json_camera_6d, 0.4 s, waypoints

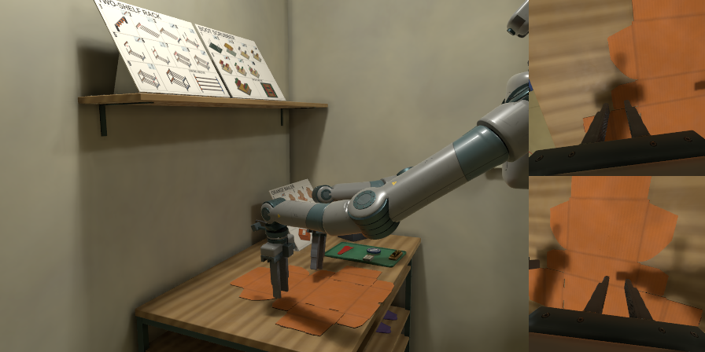R 189 325 1549, -10 99 -8, 52 12 85, 36. L 51 356 1332, 7 97 21, 52 -22 82, 36. Base. Camera 1412, -2 -99 -13
{"right": {"position": [0.189, 0.325, 1.549], "rotation": [-0.848, -0.044, 0.528, 0.520, 0.125, 0.845], "gripper": 0.036}, "left": {"position": [0.051, 0.356, 1.332], "rotation": [-0.850, -0.056, 0.524, 0.523, -0.217, 0.824], "gripper": 0.036}, "base": [0.000, 0.000, 0.000]}

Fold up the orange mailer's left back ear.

{"right": {"position": [0.189, 0.372, 1.555], "rotation": [-0.846, -0.057, 0.529, 0.521, 0.117, 0.846], "gripper": 0.036}, "left": {"position": [0.053, 0.406, 1.342], "rotation": [-0.847, -0.051, 0.529, 0.526, -0.223, 0.820], "gripper": 0.036}, "base": [0.000, 0.001, 0.001]}
